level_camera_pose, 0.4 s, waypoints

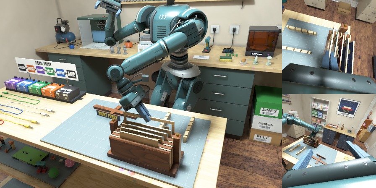R -196 100 1226, -13 23 -96, -91 -41 3, 110. L -1 441 656, 52 82 -24, -42 0 -91, 3. Base. Camera 1402, -3 46 89, 100 6 0
R451525557487523404409459503110 L500610414552582476458500409003 B500500500

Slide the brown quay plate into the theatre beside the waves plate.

L500616414552582476458500409000
